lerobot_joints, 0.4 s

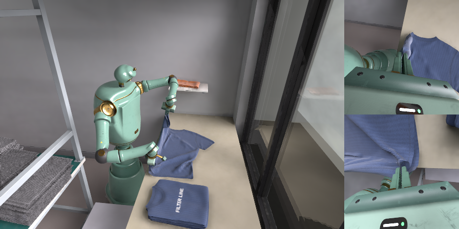R joints 42 52 -45 103 119 -107 -121, 404 -243 908, -17 39 -90, 18 -89 -42, 4. L joints 109 39 -107 119 157 -132 45, 330 227 1053, -33 39 -86, 94 20 -27, 4. Torso joints 365. Base. Camera 896 -1243 1877, -29 83 -47, 94 33 1
{"right_j1.pos": 41.5, "right_j2.pos": 52.4, "right_j3.pos": -44.8, "right_j4.pos": 102.9, "right_j5.pos": 119.4, "right_j6.pos": -107.3, "right_j7.pos": -121.1, "right_grip.pos": 4, "left_j1.pos": 108.5, "left_j2.pos": 38.6, "left_j3.pos": -107.4, "left_j4.pos": 118.9, "left_j5.pos": 157.0, "left_j6.pos": -131.8, "left_j7.pos": 44.9, "left_grip.pos": 3, "t1.pos": 364.5, "forward.pos": 0.0, "left.pos": 0.0, "turn_left.pos": 0.0}

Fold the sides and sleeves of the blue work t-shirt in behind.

{"right_j1.pos": 39.9, "right_j2.pos": 54.2, "right_j3.pos": -43.4, "right_j4.pos": 106.1, "right_j5.pos": 118.8, "right_j6.pos": -105.1, "right_j7.pos": -120.8, "right_grip.pos": 5, "left_j1.pos": 112.8, "left_j2.pos": 37.7, "left_j3.pos": -108.8, "left_j4.pos": 122.3, "left_j5.pos": 161.9, "left_j6.pos": -130.8, "left_j7.pos": 47.2, "left_grip.pos": 5, "t1.pos": 364.4, "forward.pos": 0.0, "left.pos": 0.0, "turn_left.pos": 0.0}
